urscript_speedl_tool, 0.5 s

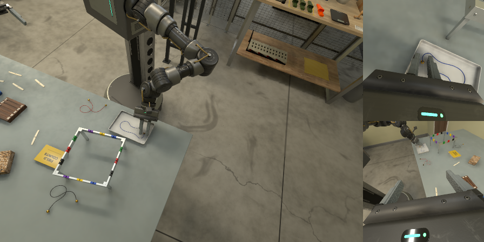R -667 561 740, 77 42 -48, -48 -11 -87, 110. L -68 794 388, -10 73 -68, -99 0 15, 20. Base. Camera 1636, 12 85 50, 99 -14 0

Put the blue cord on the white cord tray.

speedl(in_tool([0.000, 0.000, 0.000, 0.00, 0.00, 0.00]), a=5) # right
rq_move(0) # right
speedl(in_tool([0.033, 0.001, -0.087, 0.00, 0.00, 0.00]), a=5) # left
rq_move(139) # left
set_base([0.000, 0.000, 0.000])
